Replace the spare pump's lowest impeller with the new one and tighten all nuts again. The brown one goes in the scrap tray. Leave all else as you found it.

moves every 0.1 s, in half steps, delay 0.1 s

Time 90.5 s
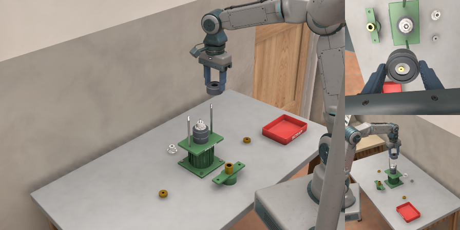C531 R529659562500600500433500574057e598582510

R553592531
R547598525
R539602522
R532602518
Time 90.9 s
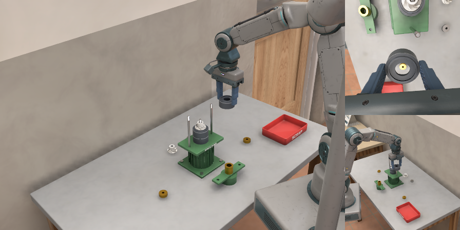C531 R540678568500600500433500574057e600582514

R526606516
R523606513
R518608510
R514608508
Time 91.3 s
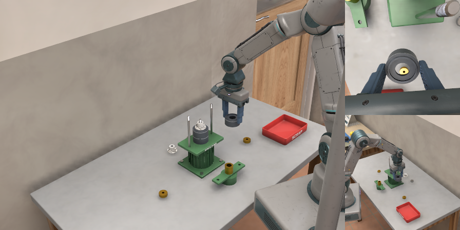C531 R546700571500600500433500574057e599587524

R511606505
R507600504
R504586501
R502568501
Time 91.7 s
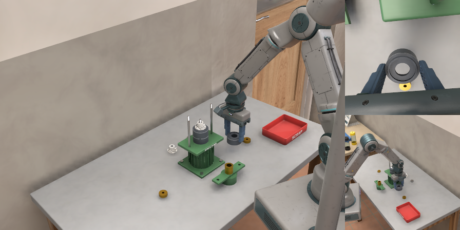C531 R548721572500600500433500574057e594595536

R502546501
R500528500
R500516500
R501510498
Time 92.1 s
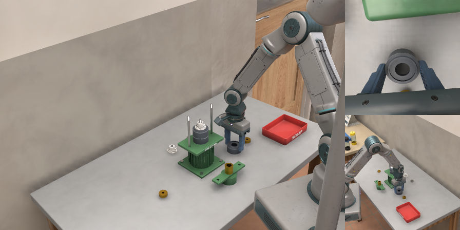C531 R548730572500600500433500574057e590600541

R500506500
hold
hold
R500506500500500500515
hold
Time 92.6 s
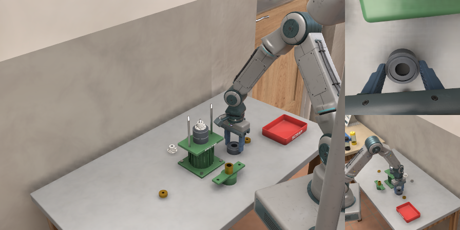C531 R548730572500600500433500574057e590601541

hold
hold
R502484499
R502458501
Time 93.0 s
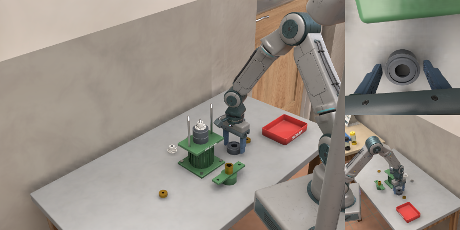C531 R548731572500600500433500574072e589601542

R500428500
R496404499
R493392496500500500464
R490388493
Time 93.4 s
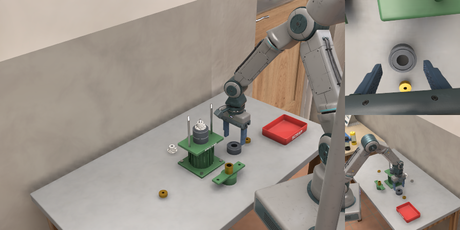C531 R548718572500600500433500574072e594595535

R486388492
R480388490
R473392486
R468394482
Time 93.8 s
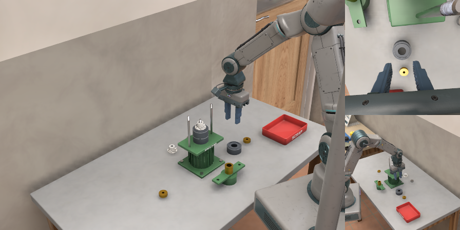C531 R545695570500600501433500574036e599586523

R459400477
R450404472
R437418466
R425434459
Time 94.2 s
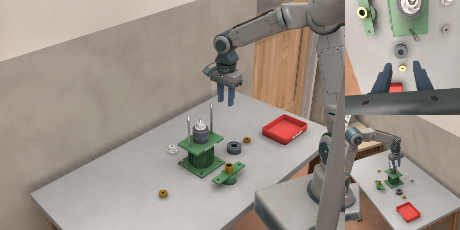C531 R536674566500600500433500574036e599582514

R417472456
R417520456
R433562465
R457586477
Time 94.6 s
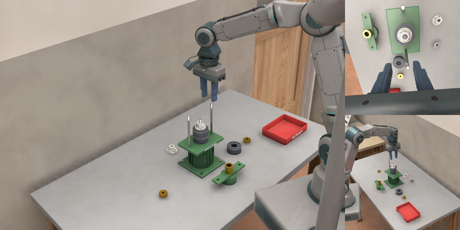C531 R520668557500600500433500574036e593584515

R479586487
R491570495
R498550499
R502536501
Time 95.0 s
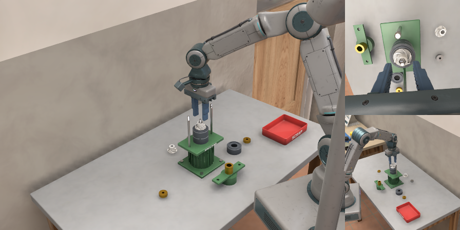C531 R514684554500600500433500574036e586588521

R500522500
hold
hold
hold
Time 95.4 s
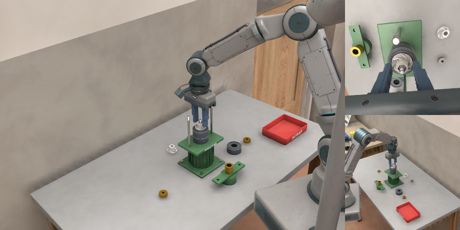C531 R514689554500600500433500574036e585590523

R502500501
R502500501500500500464
hold
hold
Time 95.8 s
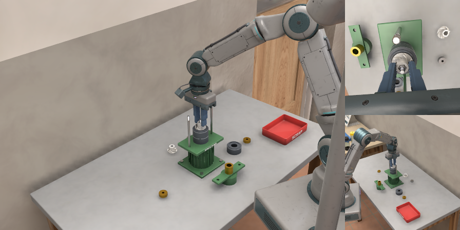C531 R514689554500600500433500574021e585590523

hold
R500496500
R500474500
R500448500
R501418498
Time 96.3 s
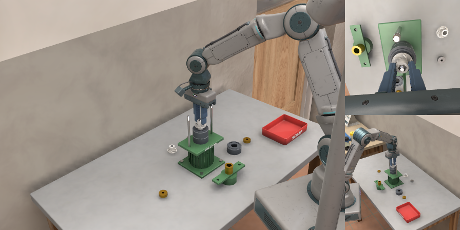C531 R514686554500600500433500574021e586589522

R502406494
R501428469
R501468440
R501518419
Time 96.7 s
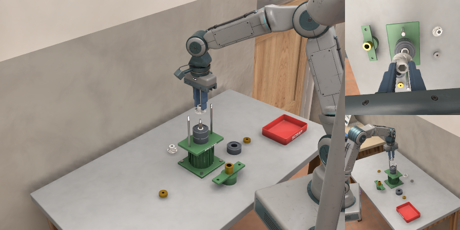C531 R514670550500600500433500574021e590585516

R504552418
R503574421
R502580425e487504502
R500584429
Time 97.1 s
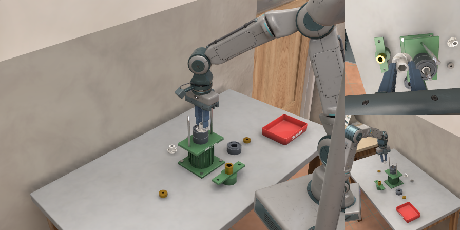C531 R514681534500600500433500574021e590583510

R503586434
R502588436
R502588438
R501592442
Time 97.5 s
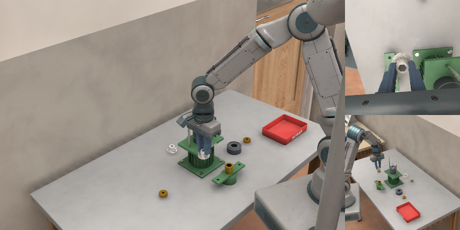C531 R515699520500600500433500574021e584585512

R501594448
R501592456
R502586467
R500572479
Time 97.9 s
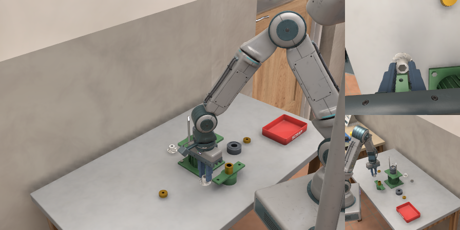C531 R515718510500600500433500574021e572591514

R501554490
R501534498
R502520501
R500512500
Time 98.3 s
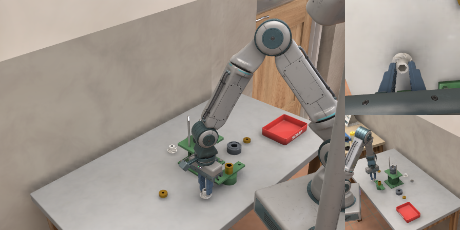C531 R515729508500600500433500574021e563596515

R500508500
hold
hold
R499502502
R499500502500500500515
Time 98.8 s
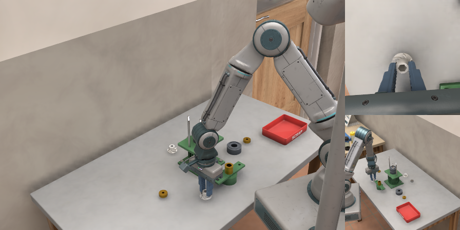C531 R515730508500600500433500574021e562597515

hold
hold
hold
R500494500
R500472500
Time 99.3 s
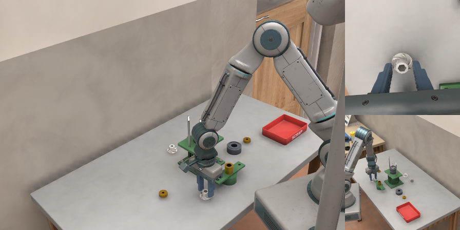C531 R515730508500600500433500574036e562597515

R501446502500500500536
R502416507
R500398515
R499392523
